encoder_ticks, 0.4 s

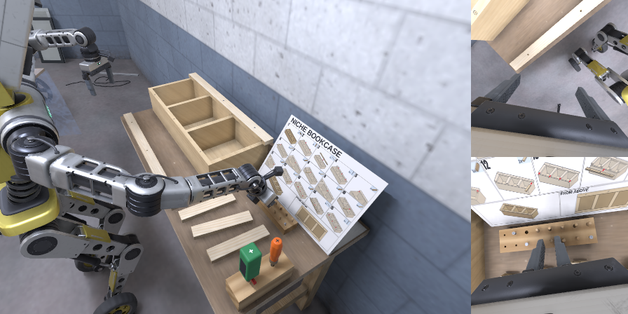R joints 76 55 -90 50 95 -46 -8, 611 -503 80, 50 0 -87, 0 -100 0, 20. L joints 138 73 -120 124 110 -96 -6, 329 300 273, 0 0 -100, -82 -57 0, 110. Torso joints 360. Base. Camera 156 -907 810, 45 60 -66, 80 -60 1
2914,2676,1025,2612,3131,1520,1958,20,3615,2883,686,3464,3295,952,1974,110,360,0,0,2048

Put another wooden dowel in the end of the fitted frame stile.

2897,2664,1031,2591,3138,1531,1943,20,3615,2883,686,3464,3295,952,1974,110,360,0,0,2048
